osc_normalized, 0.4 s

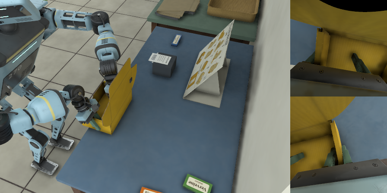R 591 -120 812, 43 1 -90, -2 -100 -2, 21. L 603 71 795, 18 -3 -98, -4 -100 3, 88. Base. Camera 1040 -702 1755, -24 64 -73, 94 35 -1

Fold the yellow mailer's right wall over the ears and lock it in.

[0.001, -0.001, 0.020, -0.004, 0.005, -0.007, 0.84, 0.000, 0.000, 0.000, 0.000, 0.000, 0.000, -0.60, 0.000, 0.000, 0.000]
